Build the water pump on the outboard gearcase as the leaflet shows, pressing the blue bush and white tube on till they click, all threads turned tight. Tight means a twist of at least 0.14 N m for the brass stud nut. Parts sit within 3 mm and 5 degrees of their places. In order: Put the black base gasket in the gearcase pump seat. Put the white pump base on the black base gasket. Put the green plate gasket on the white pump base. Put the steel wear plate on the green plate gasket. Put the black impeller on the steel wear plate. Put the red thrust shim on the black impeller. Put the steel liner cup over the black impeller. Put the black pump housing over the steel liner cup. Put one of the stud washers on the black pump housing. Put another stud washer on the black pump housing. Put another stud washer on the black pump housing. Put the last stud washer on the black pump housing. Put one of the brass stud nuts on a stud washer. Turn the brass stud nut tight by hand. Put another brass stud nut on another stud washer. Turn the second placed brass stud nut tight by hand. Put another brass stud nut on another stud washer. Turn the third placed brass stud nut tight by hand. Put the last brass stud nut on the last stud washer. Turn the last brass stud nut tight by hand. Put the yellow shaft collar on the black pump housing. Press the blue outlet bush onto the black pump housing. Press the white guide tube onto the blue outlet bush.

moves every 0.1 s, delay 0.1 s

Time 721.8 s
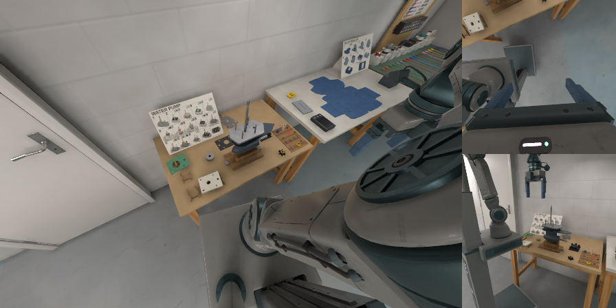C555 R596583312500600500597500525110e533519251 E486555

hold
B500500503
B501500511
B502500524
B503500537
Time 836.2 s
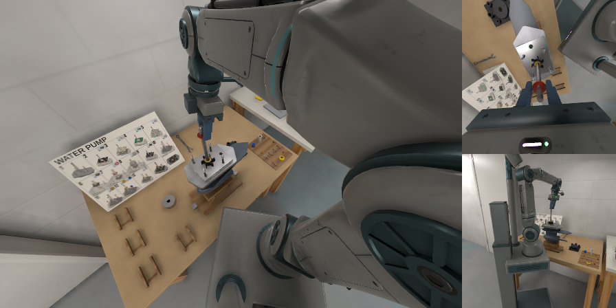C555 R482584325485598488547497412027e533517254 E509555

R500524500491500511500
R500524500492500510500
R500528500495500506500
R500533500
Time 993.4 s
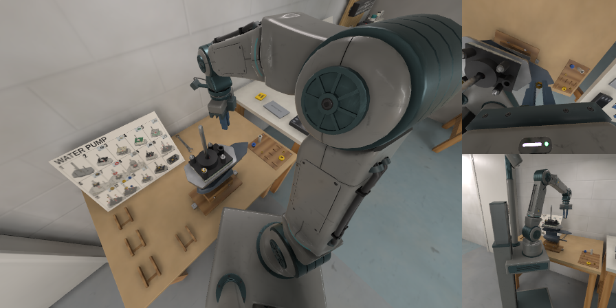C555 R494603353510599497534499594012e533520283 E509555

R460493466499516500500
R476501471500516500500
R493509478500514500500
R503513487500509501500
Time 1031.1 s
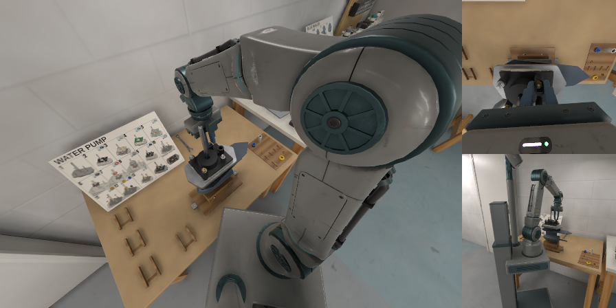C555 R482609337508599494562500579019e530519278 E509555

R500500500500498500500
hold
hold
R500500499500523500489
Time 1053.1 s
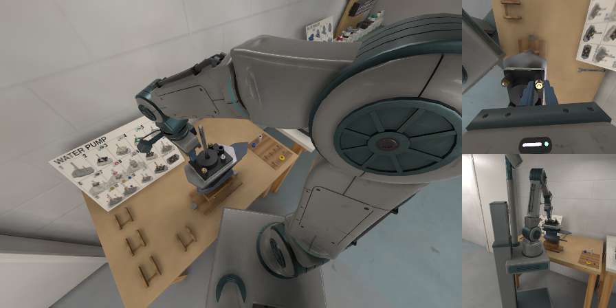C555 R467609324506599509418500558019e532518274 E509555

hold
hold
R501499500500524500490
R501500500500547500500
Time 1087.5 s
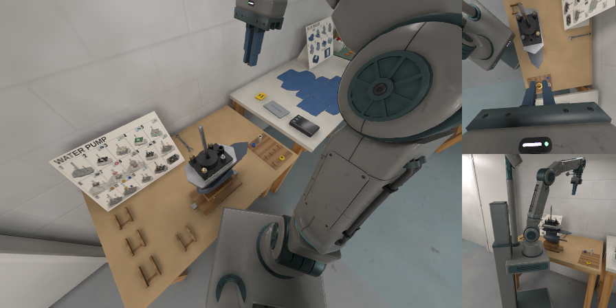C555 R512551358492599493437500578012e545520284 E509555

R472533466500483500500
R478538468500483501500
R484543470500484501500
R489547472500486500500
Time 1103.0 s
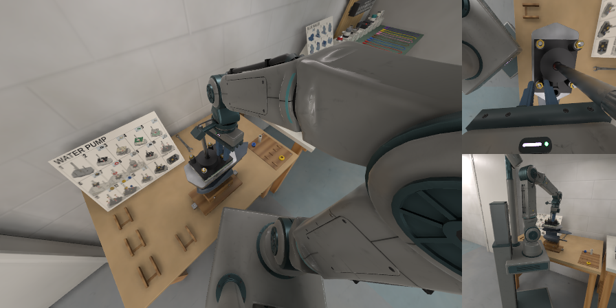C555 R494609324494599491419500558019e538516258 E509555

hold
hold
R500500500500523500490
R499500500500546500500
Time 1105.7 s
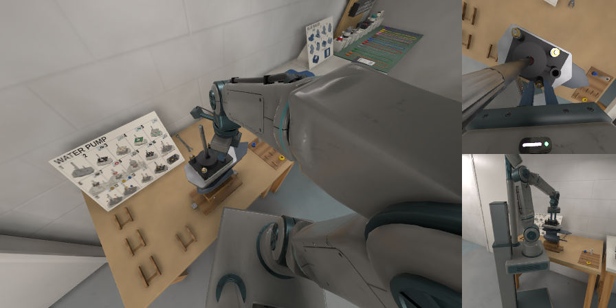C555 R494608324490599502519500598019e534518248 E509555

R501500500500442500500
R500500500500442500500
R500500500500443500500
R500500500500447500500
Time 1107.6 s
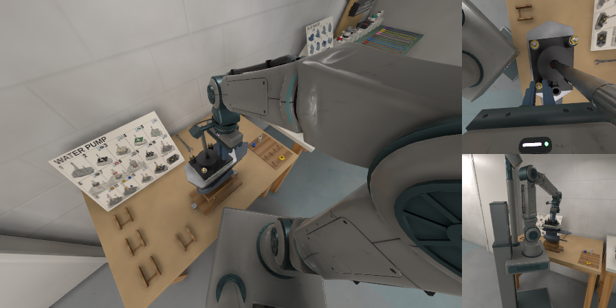C555 R494609324491599494440500580012e538516257 E509555

R500499500500558500500
R500499500500558500500
R500499500500557500500
R500499500500557500500e486504482
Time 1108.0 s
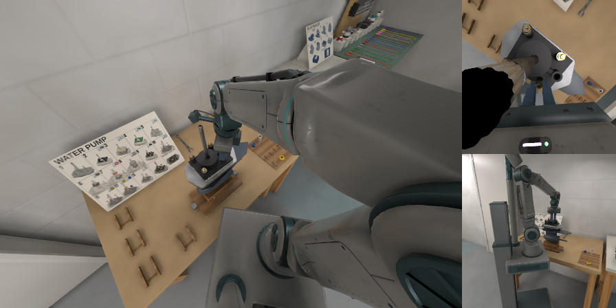C555 R494609324489599503520499598012e535517250 E509555

R500499500500558500500
R500499500500554500500
R500499500500534500500
R500499500500513500500
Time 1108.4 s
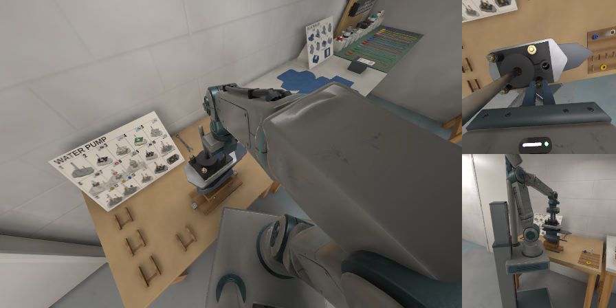C555 R494609324494599510583499555012e529519243 E509555

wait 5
R500498500
hold
hold
R500498500500477501507e507498505
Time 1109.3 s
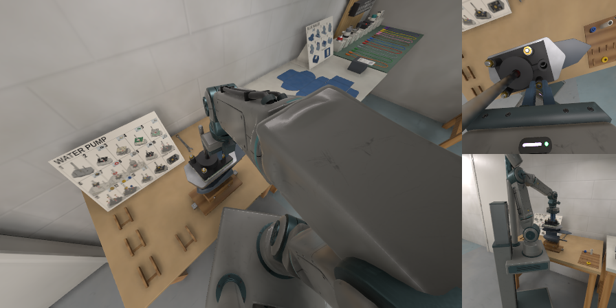C555 R494609324495599510586499551012e528519242 E509555

R500498500499454500500
R501500500499443500500
R500501500500442500500
R500500499501442500500
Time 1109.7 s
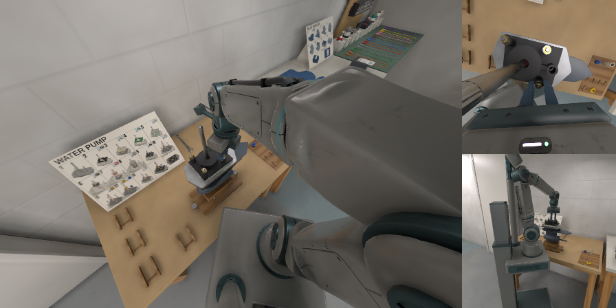C555 R494609324490599504538500592019e533518247 E509555

R500500499500443500500
R500500500500443500500
R500500500500442500500
R501500500500442500500
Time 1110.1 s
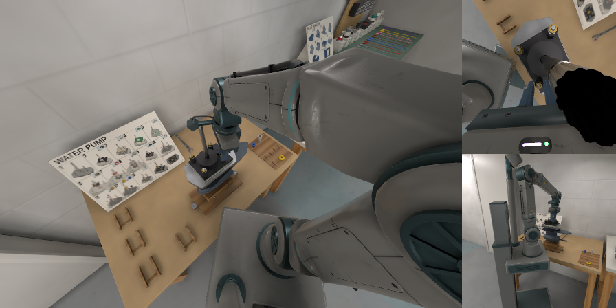C555 R494609324490599496457500590019e537517254 E509555

R501500500500447500500
R500500500500466500500
hold
R500500500500498500500
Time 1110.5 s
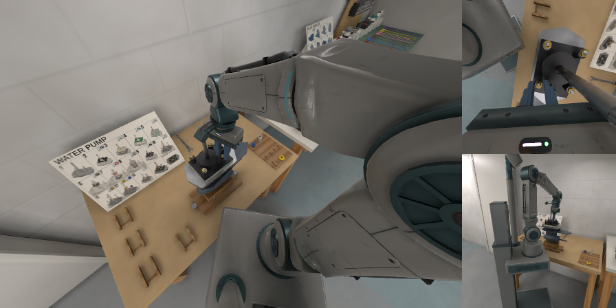C555 R494609324495599491413500549019e538516260 E509555

hold
R500500500500504500490
R500500499500524500500
R500500500500545500500
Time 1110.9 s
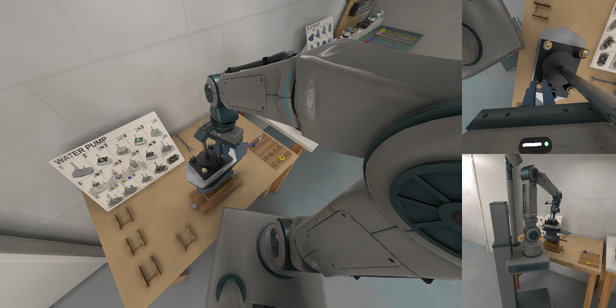C555 R494609324495599491415500553012e538516260 E509555

R500500500500555500500e494501482
R500500500500557500500
R500500500500557500500
R500500500500557500500
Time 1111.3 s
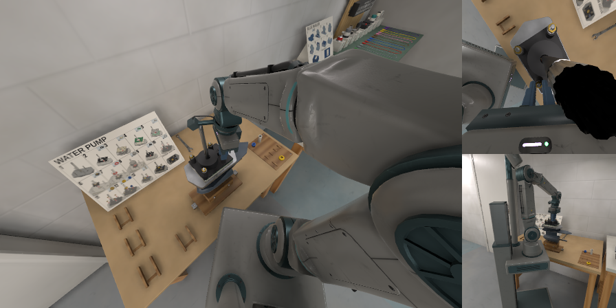C555 R494609324489599498478500598012e537517254 E509555

R500500500500558500500
R500500500500558500500
R500500500500557500500e484504484
R500500500500553500500
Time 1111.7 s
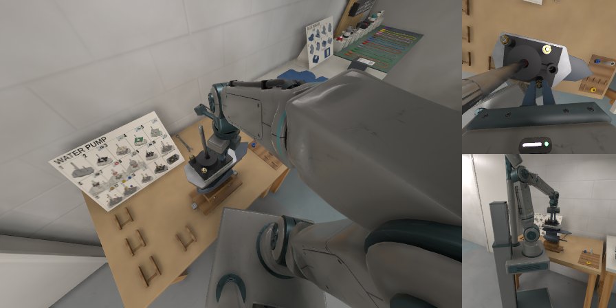C555 R494609324491599507558499581012e533518246 E509555

R500500500500534500500
R500500500500513500500
hold
hold
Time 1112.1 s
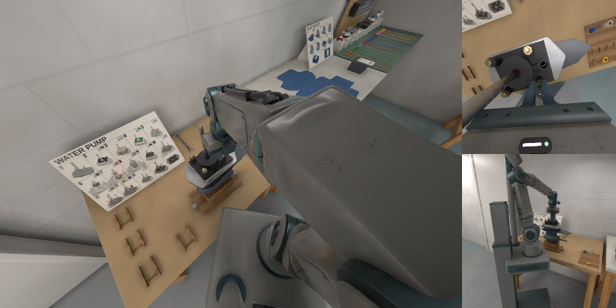C555 R494609324494599510586499552012e528519242 E509555

hold
hold
R500501501
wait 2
R500501501500477500507
R500501500500454500500
R500501500500443500500e515496516
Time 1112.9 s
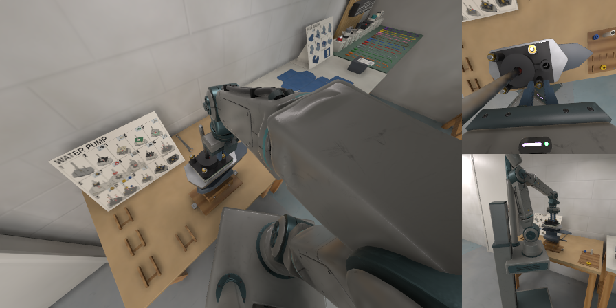C555 R494609324493599509572499569019e530519243 E509555

R500500500500443500500
R500500500500443500500
R501500500500442500500
R500500500500442500500
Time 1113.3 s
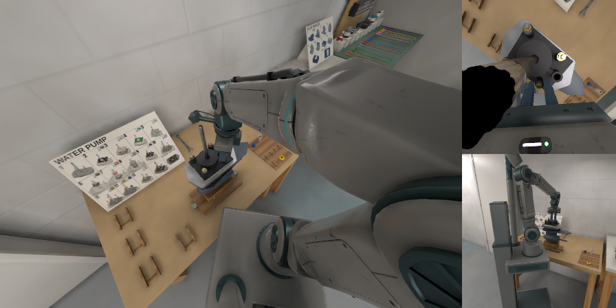C555 R494609324489599500498500600019e536517250 E509555

R500500500500443500500
R501500500500443500500
R501500500500446500500
R500500499500466500500
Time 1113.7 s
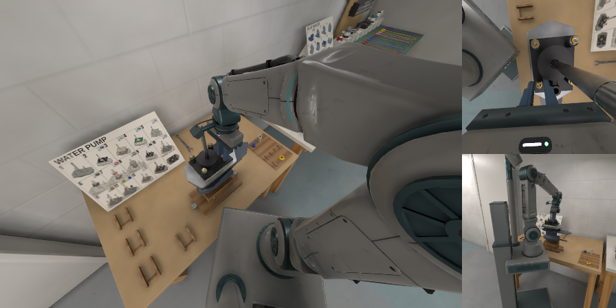C555 R494609324493599492424500565019e538516258 E509555

R500500500501487500500
hold
hold
R499500500500524500490
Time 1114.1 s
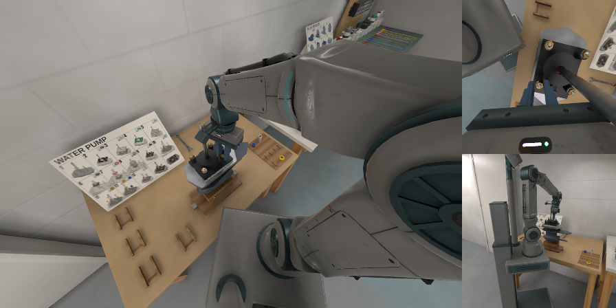C555 R494609324495599491412500548019e538516260 E509555

R499500500500547500500
R500499500500557500500
R500499500500557500500e494502482
R500499500500557500500
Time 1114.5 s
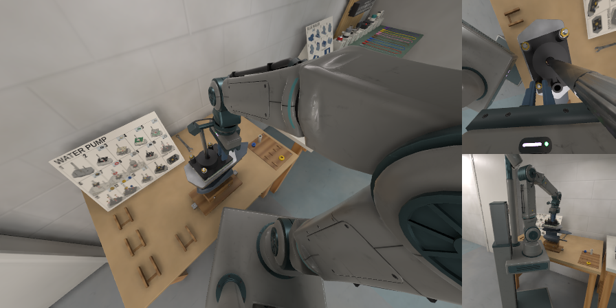C555 R494609324490599496459500591012e538517256 E509555

R500499500500558500500
R500499500500558500500
R500499500500557500500e487503482
R500499500500557501500
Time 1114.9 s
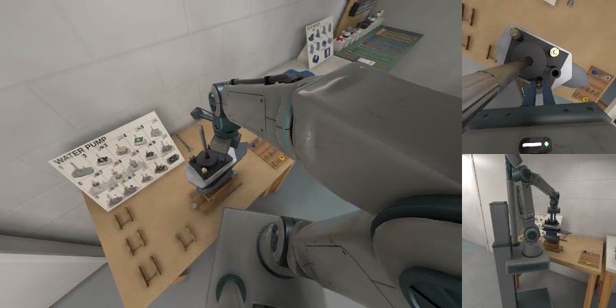C555 R494609324490599505540499592012e535517248 E509555

R500499500500554501500
R500499500500534500500
R500499500500513500500
hold
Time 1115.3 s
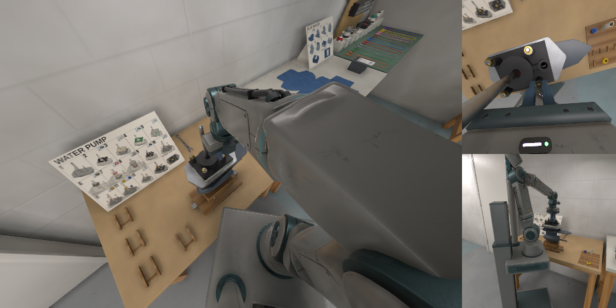C555 R494609324495599510585500552012e529519243 E509555

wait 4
R500498500
hold
hold
R500498500500477500510
R500498500500454500507
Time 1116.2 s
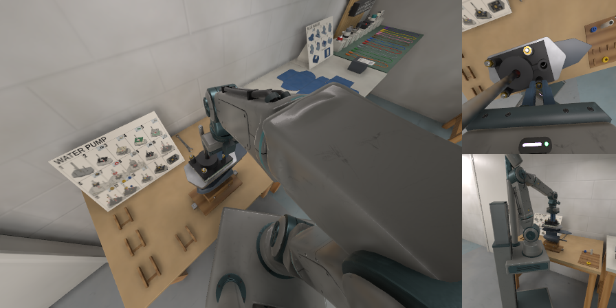C555 R494609324494599510584500554015e529519243 E509555

R501499500500443500500e514496514
R500501500500442500500
R500501499500442500500
R501500499500443500500
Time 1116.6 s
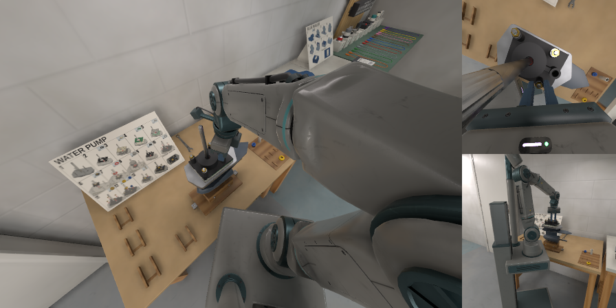C555 R494609324489599502518499598019e535517248 E509555

R500500500500443500500
R500500500500442500500
R500500500500442500500
R500500499500447500500
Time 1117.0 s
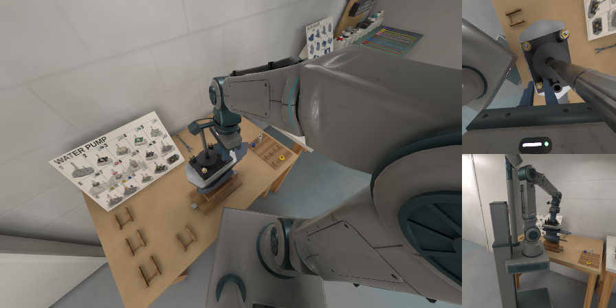C555 R494609324491599493439500579019e538517256 E509555

R500500499500466500500
hold
R501500500500498500500
R500500500
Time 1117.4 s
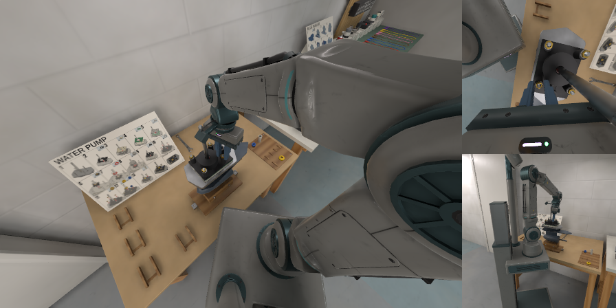C555 R494609324495599491413500548019e538516260 E509555

R500500500500504500490
R500500500500523500500
R500500500500545500500
R500500500500556500500
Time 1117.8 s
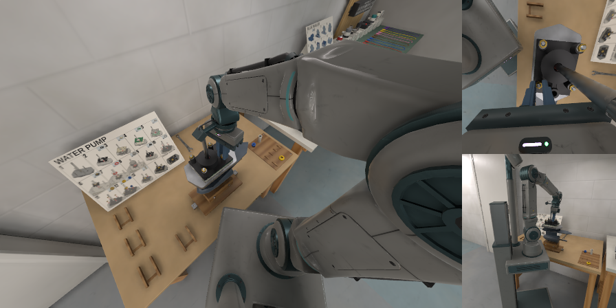C555 R494609324493599492425500566012e538516259 E509555

R500500500500557500500e494502481
R500500500500557500500
R500500500500558500500
R500500500500557500500
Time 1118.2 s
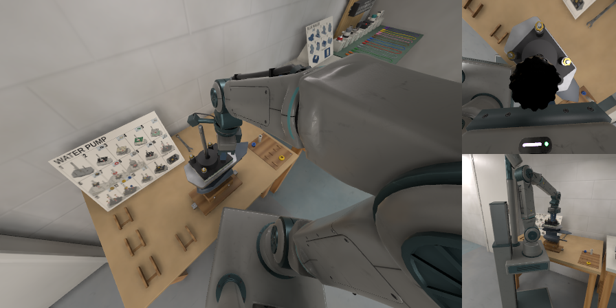C555 R494609324489599501499499600012e537517252 E509555

R500500500499557500500
R500500500499557500500e485503486
R500500500500554500500
R500500500500535500500
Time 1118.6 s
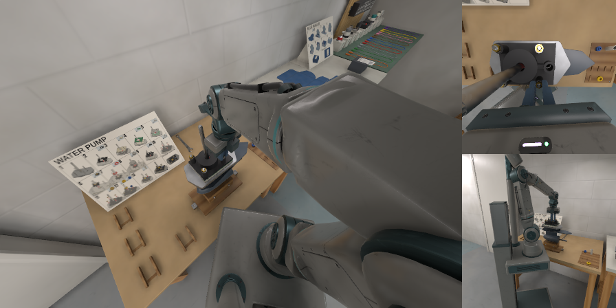C555 R494609324492599508573500568012e532518245 E509555

hold
hold
R500500500500500500500
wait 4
R500501500
hold
hold
R500501500500476500507
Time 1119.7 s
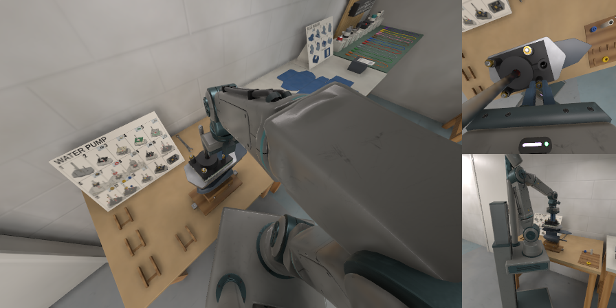C555 R494609324494599510586500551012e529519243 E509555

R500501500500453500500
R500501500500443500500
R500500500500443500500
R500500500500443500500
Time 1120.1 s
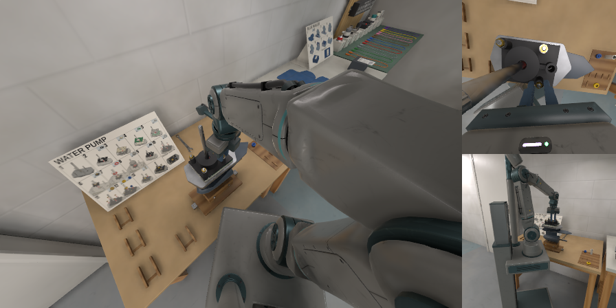C555 R494609324490599506548500588019e534518247 E509555

R500500500500443500500
R500500500500442500500
R500500499500442500500
R500500500500443500500
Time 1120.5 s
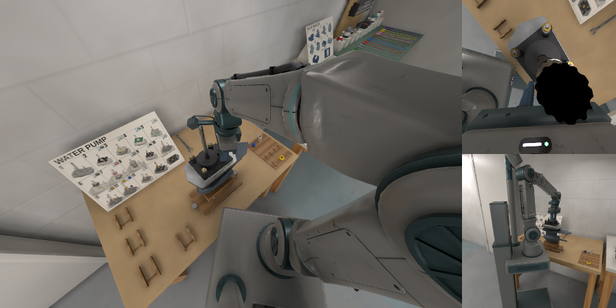C555 R494609324490599496467500594019e538517255 E509555

R501500500501447500500
R500500500500466500500
R500500500500487500500
R500500500
